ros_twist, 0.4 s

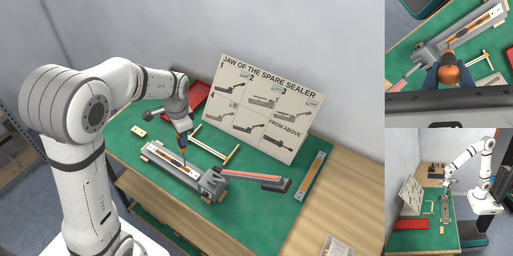R 456 59 247, 1 -5 -100, 52 86 -4, 31. Base. Camera 31 -288 978, 51 36 -78, 55 -84 -3

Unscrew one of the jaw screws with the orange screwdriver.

twist: {linear: {x: -0.010, y: -0.106, z: -0.008}, angular: {x: 0.03, y: -0.10, z: -2.09}}
gripper: {position: 0.022}
cmd_vel: {linear: {x: 0.000, y: 0.000}, angular: {z: 0.000}}
